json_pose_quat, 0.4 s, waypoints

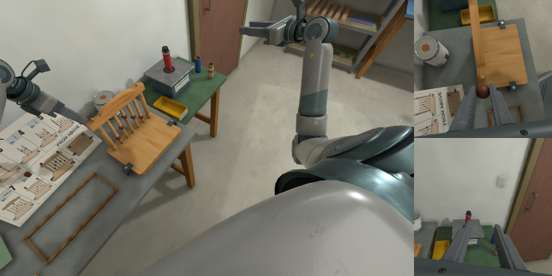R 651 -549 455, 94 16 -30, 17 -99 0, 44. L 727 109 285, 15 -31 -94, -90 -43 0, 26. Base. Camera 117 -41 806, 48 -30 -83, -53 -85 0
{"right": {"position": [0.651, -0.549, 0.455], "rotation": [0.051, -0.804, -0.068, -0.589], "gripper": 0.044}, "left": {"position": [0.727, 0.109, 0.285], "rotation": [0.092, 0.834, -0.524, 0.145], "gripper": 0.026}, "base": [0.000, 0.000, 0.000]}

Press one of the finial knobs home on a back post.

{"right": {"position": [0.651, -0.548, 0.456]}, "left": {"position": [0.728, 0.108, 0.287], "rotation": [0.093, 0.833, -0.526, 0.147], "gripper": 0.016}, "base": [0.000, 0.000, -0.001]}
